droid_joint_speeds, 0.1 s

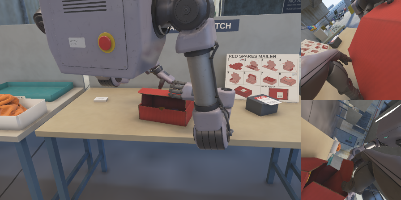R joints -3 11 87 -77 89 12, 398 -82 176, 59 79 -15, -75 61 26, 49, tips 19 17 124, 24 84 126, 5 78 125, -14 82 122, -35 82 109. L joints 37 -5 54 -146 87 97, 572 22 96, 0 -1 -100, -8 100 -1, 96, tips 14 11 123, 26 -104 125, 5 -104 126, -16 -104 122, -39 -100 104. Torso joints 505. Base. Camera -523 -352 520, 85 38 -37, 39 -92 -4

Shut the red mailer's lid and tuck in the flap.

[0.02, -0.01, -0.15, -0.05, 0.07, -0.79, 0.64, -0.003, -0.024, 0.003, 0.005, 0.014, 0.001, 0.000, 0.000, 0.000, 0.000, 0.000, 0.000, 0.000, 0.000, 0.000, 0.01, 0.00, -0.01, 0.00, 0.00, 0.00, 0.00, 0.000, 0.000, 0.000, 0.000, 0.000, 0.000, 0.000, 0.000, 0.000, 0.000, 0.000, 0.000, 0.000, 0.000, 0.000, 0.000, 0.000, 0.000, 0.00]
